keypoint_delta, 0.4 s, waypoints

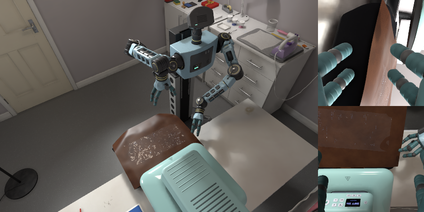R -36 810 792, 0 100 0, 85 0 53, 112, tips 19 -66 131, 19 66 131, -19 66 131, -19 -66 131. L 158 1163 782, -29 38 -88, -11 -93 -36, 44, tips 19 30 131, 19 -30 131, -19 -30 131, -19 30 131. Camera 1991, -6 74 67, 100 7 0

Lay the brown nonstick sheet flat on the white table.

R501500500500500500500500500 L499500498499504502498496499t500498500i500502500m500502500r500498500
